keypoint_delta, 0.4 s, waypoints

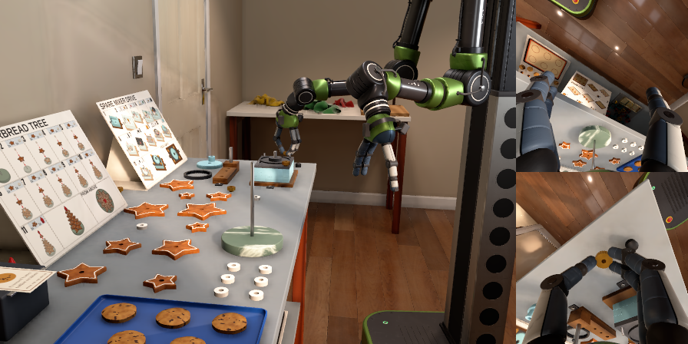R 107 397 1882, -1 100 0, 77 1 -63, 16, tips 0 -16 145, 12 17 147, -12 17 147. L 287 319 1207, 0 100 0, 35 0 -94, 126, tips 0 75 145, 12 -74 147, -12 -74 147. Base. Camera 1302, 0 25 97, 100 -1 0

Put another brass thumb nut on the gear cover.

R487464480513500490490500508t500508497i500494498m500492497 Lm500500500 B500500500
